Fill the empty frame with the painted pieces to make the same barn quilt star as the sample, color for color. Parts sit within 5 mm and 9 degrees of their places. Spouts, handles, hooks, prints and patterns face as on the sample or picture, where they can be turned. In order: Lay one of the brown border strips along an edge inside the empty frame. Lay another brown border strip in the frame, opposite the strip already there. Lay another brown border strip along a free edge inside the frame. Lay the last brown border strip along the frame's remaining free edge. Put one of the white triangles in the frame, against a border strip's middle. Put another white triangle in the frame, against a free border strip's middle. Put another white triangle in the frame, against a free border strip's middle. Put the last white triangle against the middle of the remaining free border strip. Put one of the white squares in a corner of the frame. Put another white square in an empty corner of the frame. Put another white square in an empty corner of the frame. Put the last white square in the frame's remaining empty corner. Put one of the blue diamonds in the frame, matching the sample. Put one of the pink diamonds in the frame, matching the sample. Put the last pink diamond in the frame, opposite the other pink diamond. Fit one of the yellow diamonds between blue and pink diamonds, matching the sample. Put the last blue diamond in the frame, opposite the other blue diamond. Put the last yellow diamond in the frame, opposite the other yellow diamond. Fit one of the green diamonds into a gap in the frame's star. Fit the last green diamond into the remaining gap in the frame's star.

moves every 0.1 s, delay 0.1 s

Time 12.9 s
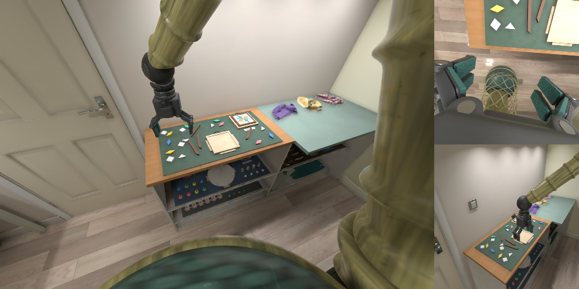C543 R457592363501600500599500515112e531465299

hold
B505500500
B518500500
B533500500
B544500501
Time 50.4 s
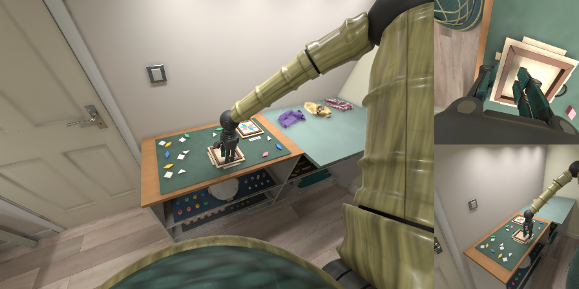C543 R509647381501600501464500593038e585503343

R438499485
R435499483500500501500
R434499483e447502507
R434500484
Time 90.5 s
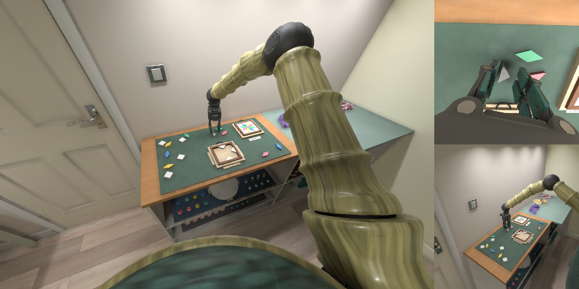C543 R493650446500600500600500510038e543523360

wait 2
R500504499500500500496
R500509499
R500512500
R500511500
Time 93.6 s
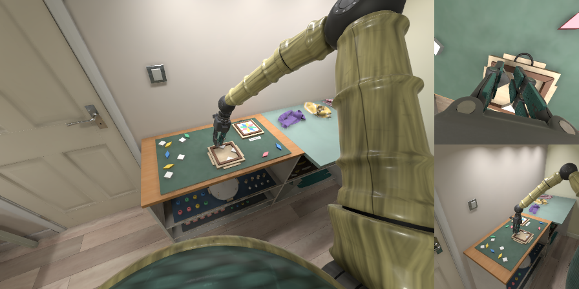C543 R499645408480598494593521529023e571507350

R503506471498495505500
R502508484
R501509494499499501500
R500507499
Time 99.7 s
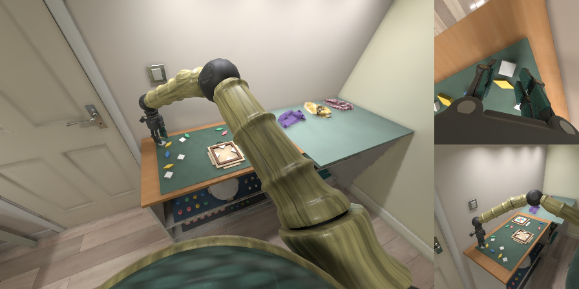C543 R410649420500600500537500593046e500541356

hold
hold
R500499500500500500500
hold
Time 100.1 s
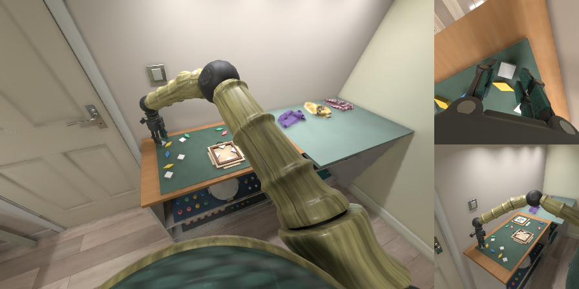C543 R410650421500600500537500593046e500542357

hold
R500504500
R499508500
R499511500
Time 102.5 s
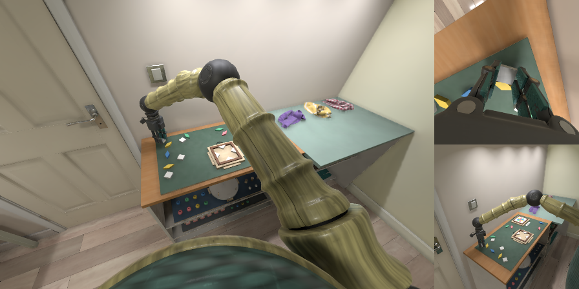C543 R411649420500600500536500593033e500540356

R546492492499489500500e543474506
R558497489499486500500e551472506
R564499487499484500500e557472504
R566500486499484499500e558477502
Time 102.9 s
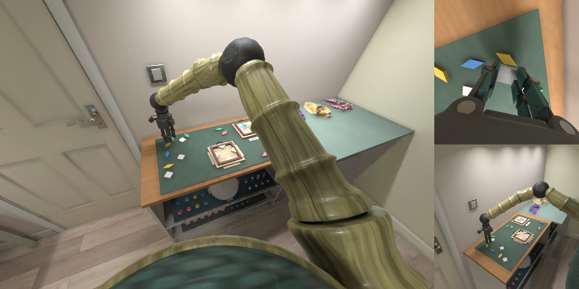C543 R429645417500600501521500598033e518529358

R567500487499484499500e559481501
R567500487499484499500e559483499
R567500487500484500500e559485496
R567501486500484499500e559488494
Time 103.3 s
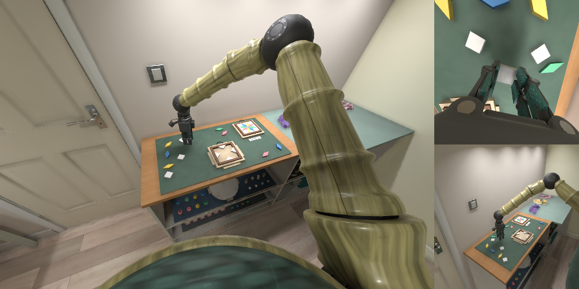C543 R458644411500600500497500600033e544519358

R565500487499484499500
R561501488499485499500
R550504490499487499500
R537506493500491499500
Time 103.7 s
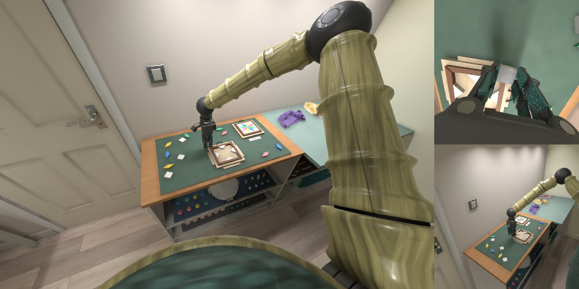C543 R486645406499600500473499596033e569514355

R520508496500495499500e518504498
R508508499e507506502
R502508500
R500504500
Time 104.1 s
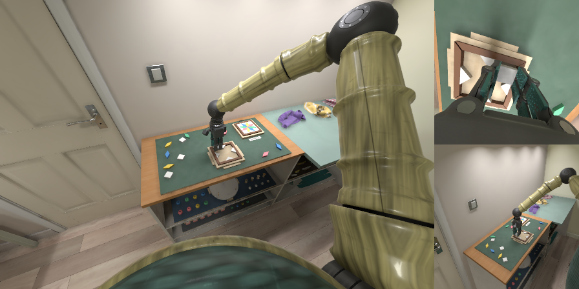C543 R497648404500600500464500593033e578515354

R500502499500500500500
hold
hold
hold
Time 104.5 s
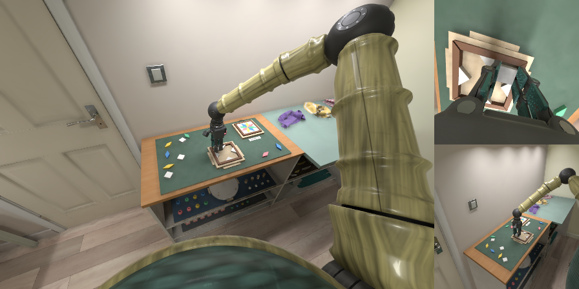C543 R497649404500600500464500593033e577516354

hold
R499500500
R499502501
R499503500
R500503500
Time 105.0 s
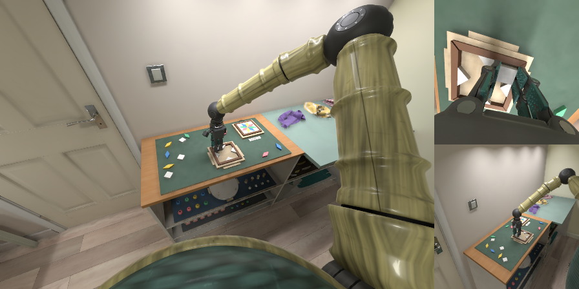C543 R497650404500600500465500594033e577516354

R500503500
R500503500
R499502500
R497501500
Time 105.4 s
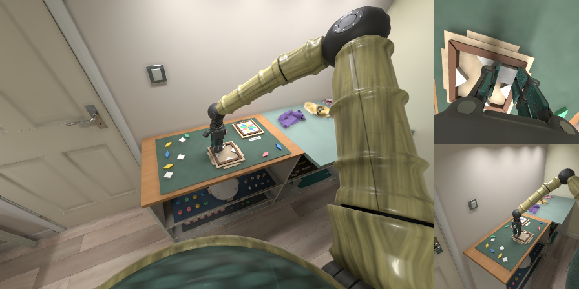C543 R497651404500600500465500594033e577517355

R496501500
hold
R499500500500499500510
R500499500500499500506
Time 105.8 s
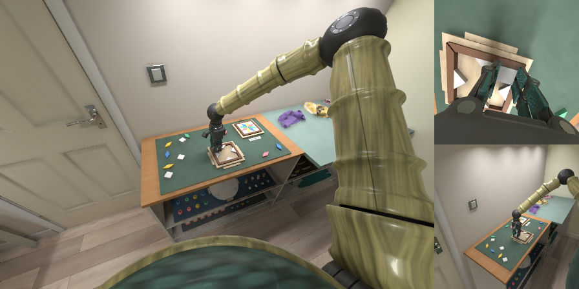C543 R496651404500600500464500593033e576517355

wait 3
R500500500
hold
hold
R500497500500500500507
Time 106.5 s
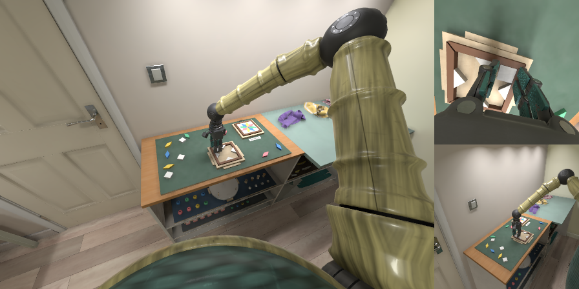C543 R496651404500600500464500593039e576517355

R499493500
R495490501500499500500
R490489504500497500500
R478491510500494500500
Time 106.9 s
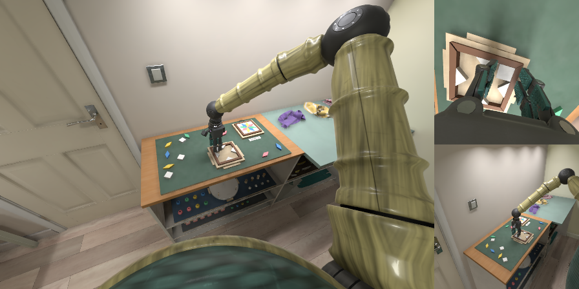C543 R494648405500600500463500593046e576516355

R465494516500490500500
R453498521500487500500e469520515
R446499524500484500500e463525517
R444500525500483500500e458527516
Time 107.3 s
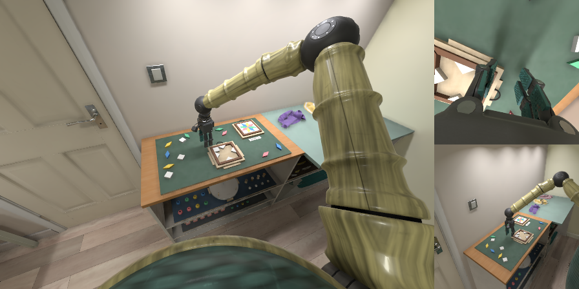C543 R478646412500600500448501585046e567521359

R443500526501483500500e456527514
R444500525501484500500
R447500524501484501500
R456503520501487501500
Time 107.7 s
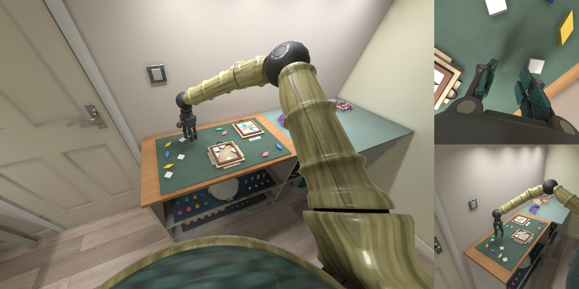C543 R454646423501600499428501569046e547533365

R467505515501490500500
R480506509501494500500
R491507505501497501500
R498506502
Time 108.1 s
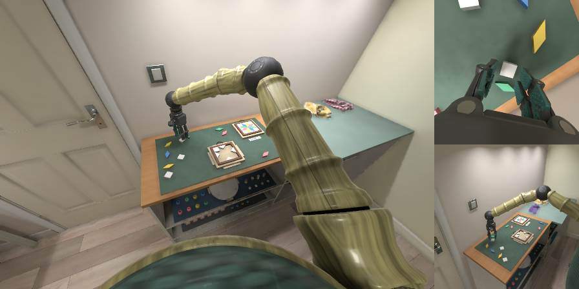C543 R441648429501600499420501560046e533542367

R500504500
hold
hold
R500500500
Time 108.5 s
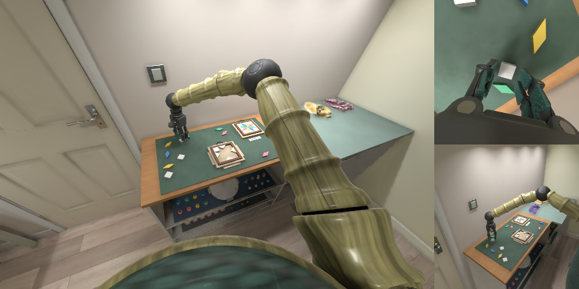C543 R441650429500600500419500559046e533544367

hold
R500500500
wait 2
R500504500
R499509500e499507502
R499511500e499510503
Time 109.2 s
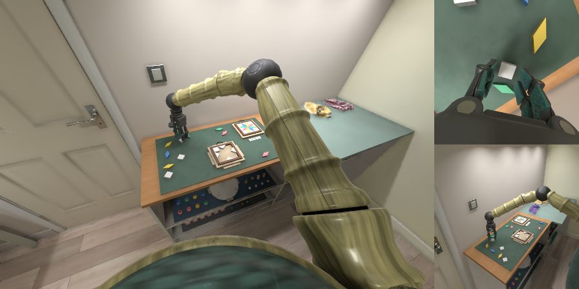C543 R441651429500600500419500559046e532544367

R499511500
R500509500
R500506500
hold
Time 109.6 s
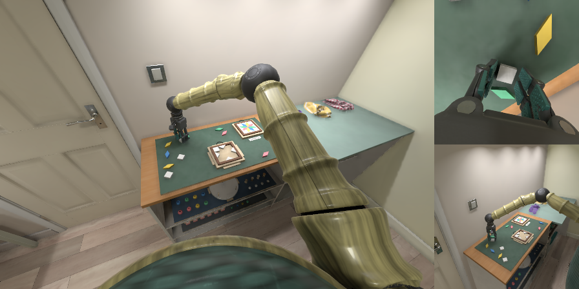C543 R440655429500600500419500559046e532547368

hold
R500499499500500500483
hold
R500500500
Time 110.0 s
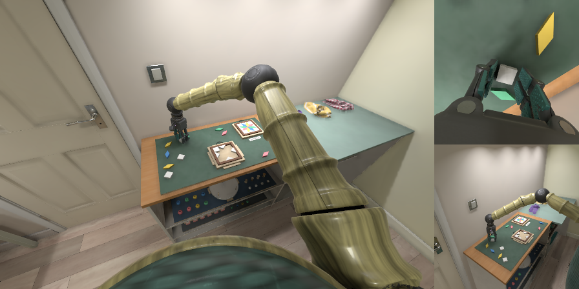C543 R440656429500600500419500559046e532547368

hold
hold
R500500500500500500495
hold
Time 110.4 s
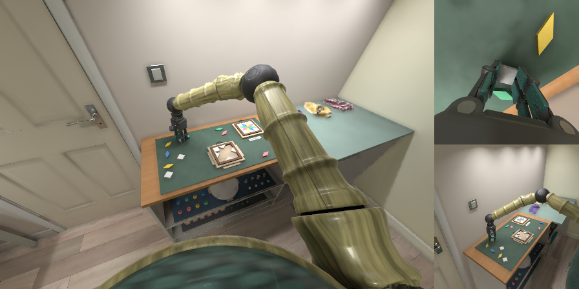C543 R440656429500600500419500559033e532547368

hold
R500494500
R500488500
R501481499
R505478498
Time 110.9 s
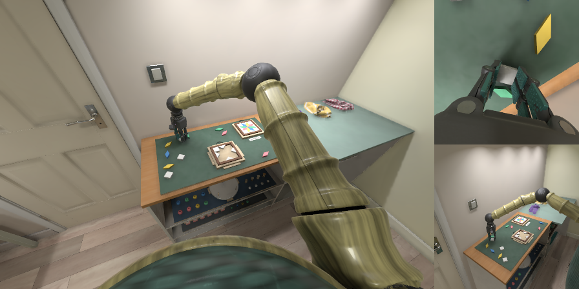C543 R440653429500600500419500559033e532546368

R517479495500502500500
R531484492500503500500e531479497
R547491487499505500500e544479497
R559497484499506500500e552479495
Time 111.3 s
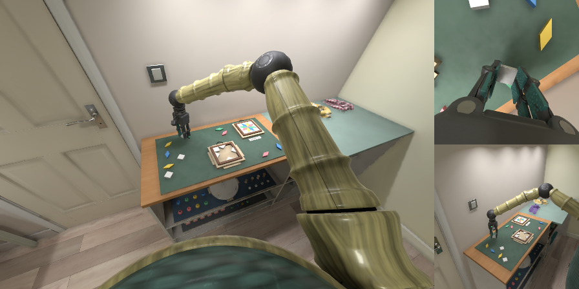C543 R448645427500600501421499561033e541538366

R564500482499506500500e556479491
R566500481499506499500e556481489
R567500482499506499500e556482486
R567500482499506499500e555484484
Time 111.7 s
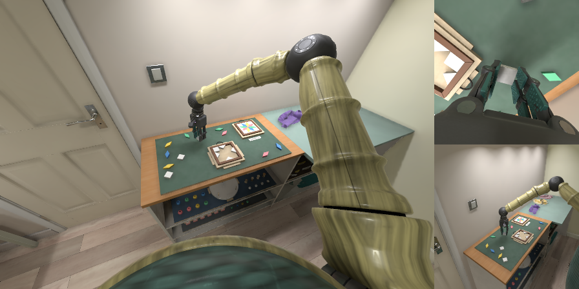C543 R471644421499600500426499567033e564528362

R566500482500506499500e553486481
R563500483500506500500e550488480
R552503486499505500500e541494484
R538506489499504499500e528498489
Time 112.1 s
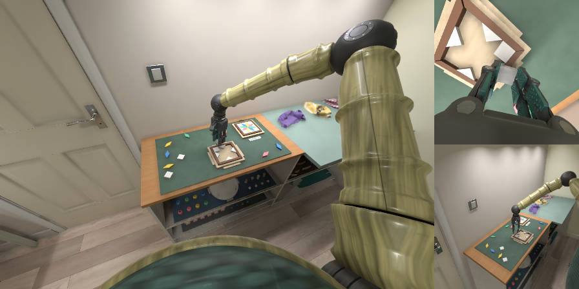C543 R503644413499600501433499574033e588522354

R521509494
R508508498
R502507499
R500505500
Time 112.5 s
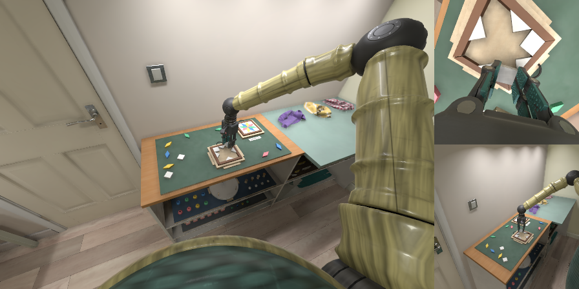C543 R514647409500600500436500577033e596522351

hold
R500500500
hold
hold
hold
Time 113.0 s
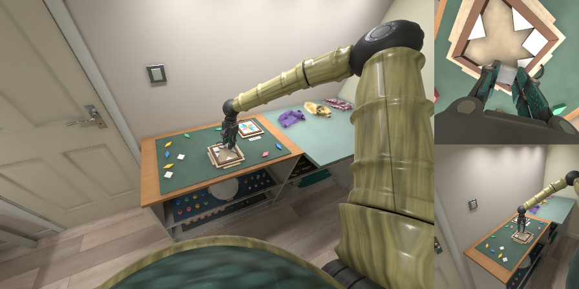C543 R515649410500600500436500577033e596522352

R499501500
hold
R500502500
R500503500
R500504500500504500500
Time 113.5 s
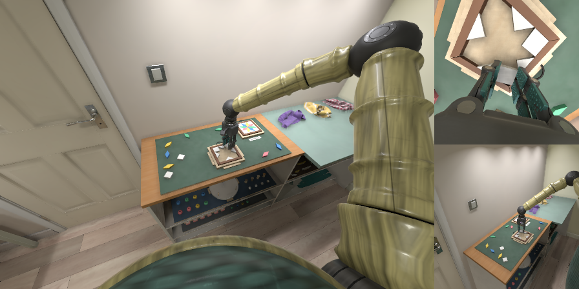C543 R515649410500600500436500577033e595522352

R500503501500511500500
R500501502500518500500
R501500503500523500500e494495500
R502500504500519500500
